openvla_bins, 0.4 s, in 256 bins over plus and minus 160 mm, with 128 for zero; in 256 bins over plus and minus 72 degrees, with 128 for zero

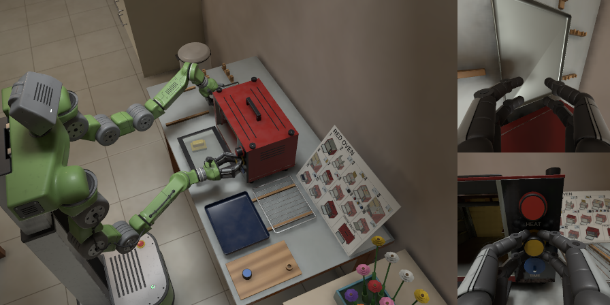R 39 37 1663, 92 -32 21, 38 70 -60, 9, tips 19 -12 145, 18 13 145, -18 13 145, -18 -11 145. L -39 -268 1988, 53 38 76, 76 -61 -23, 34, tips 18 25 147, 18 -25 146, -18 -24 146, -18 24 147. Base. Camera 1442, -5 -64 -77

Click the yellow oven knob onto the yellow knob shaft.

129 128 128 128 128 128 28 128 116 132 128 145 135 126 145 133 126 112 135 128 128 128 128 128 128 67 128 128 128 128 128 128 128 128 128 128 128 128 127 128 128
